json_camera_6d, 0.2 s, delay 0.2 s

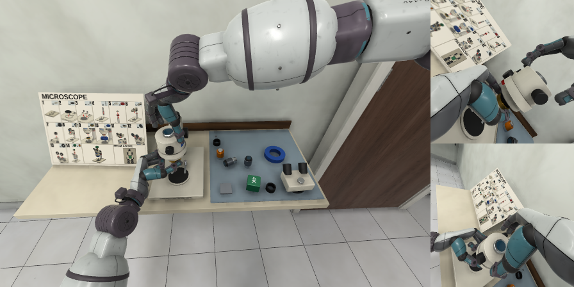R -147 -44 576, 2 72 69, -71 -47 52, 98, tips 21 -1 153, 34 117 154, 9 118 154. L -151 52 660, 82 -35 45, 56 57 -60, 25, tips 21 -26 153, 22 -87 155, 9 -56 79. Base. Head -3 43. Camera 1351, 0 -73 -68
{"right": {"position": [-0.147, -0.044, 0.576], "rotation": [-0.701, 0.500, -0.508, -0.712, -0.475, 0.517], "gripper": 0.098, "thumb": [0.021, -0.001, 0.153], "index": [0.034, 0.117, 0.154], "middle": [0.009, 0.118, 0.154]}, "left": {"position": [-0.151, 0.052, 0.660], "rotation": [0.045, -0.746, -0.665, 0.565, 0.568, -0.599], "gripper": 0.025, "thumb": [0.021, -0.026, 0.153], "index": [0.022, -0.087, 0.155], "middle": [0.009, -0.056, 0.079]}, "base": [0.000, 0.000, 0.000], "head": [-0.051, 0.747]}

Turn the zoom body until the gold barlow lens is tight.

{"right": {"position": [-0.147, -0.044, 0.576], "rotation": [-0.262, 0.657, -0.707, -0.965, -0.176, 0.194], "gripper": 0.098, "thumb": [0.021, -0.002, 0.153], "index": [0.034, 0.117, 0.154], "middle": [0.009, 0.118, 0.154]}, "left": {"position": [-0.151, 0.052, 0.660], "rotation": [0.045, -0.745, -0.665, 0.565, 0.568, -0.598], "gripper": 0.010, "thumb": [0.023, -0.044, 0.150], "index": [0.025, -0.068, 0.151], "middle": [0.009, -0.055, 0.080]}, "base": [0.000, 0.000, 0.000], "head": [-0.051, 0.747]}
